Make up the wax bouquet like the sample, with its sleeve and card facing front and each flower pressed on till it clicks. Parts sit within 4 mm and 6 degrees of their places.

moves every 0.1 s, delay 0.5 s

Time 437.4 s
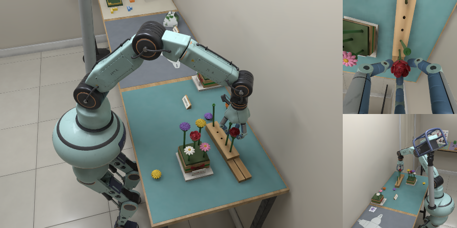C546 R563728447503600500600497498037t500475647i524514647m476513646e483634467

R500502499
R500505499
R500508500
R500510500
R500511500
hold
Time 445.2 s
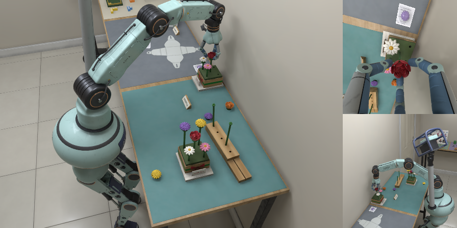C546 R552724575503600502600497498042t500472646i527515646m475515646e483646522

hold
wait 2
R500499500t500486500i509505500m489506500
R500498500
R500493500t500488500
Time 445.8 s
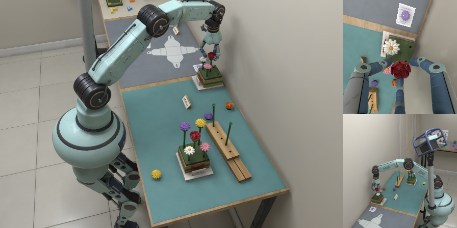C546 R552724575503600501600497498045t500471646i528516646m474515646e483646522

R500488500i504502500
R500483500
R500482500
R500488500
hold
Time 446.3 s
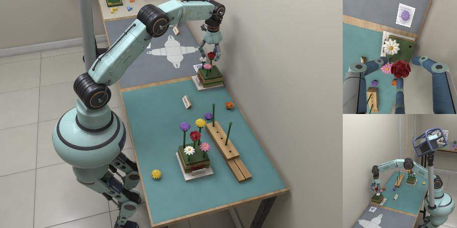C546 R552723575503600501600497498064t500460647i534520647m466520647e483646522

hold
hold
hold
hold
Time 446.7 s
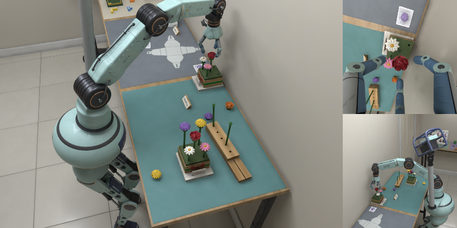C546 R552716575503600502600497498069t500457646i537521647m463521647e482645522

hold
R502506500499500502500t500505500i496497500m504497500
R504512499498500503500
R504515499t500505500i496497500m504498500
R501514500t500505500i496498500m504498500
R499511500t500505500i496498500m504498500
R500506500t500505500i496498500m504498500
